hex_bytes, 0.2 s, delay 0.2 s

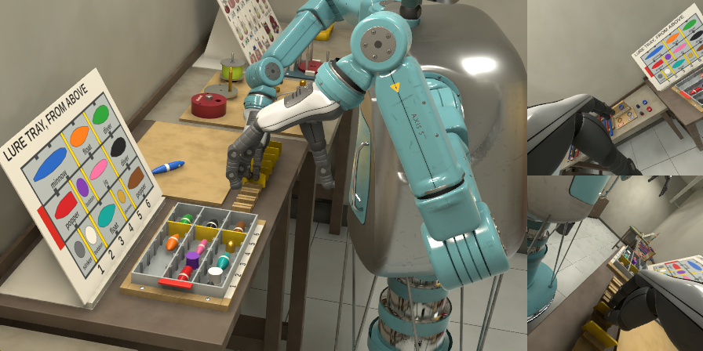R 25 862 1714, -2 100 -8, -22 -9 -97, 0, tips 15 40 124, 21 52 125, 4 53 125. L 50 511 1007, 0 100 0, 100 0 -1, 96, tips 15 12 123, 21 -106 124, 4 -106 125. Base. Camera 900, 2 45 89, 100 -5 0

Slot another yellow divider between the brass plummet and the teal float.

80181075D800800800FFF800800800800800800800800800800800800800800800000800800800800800800800800800800800800
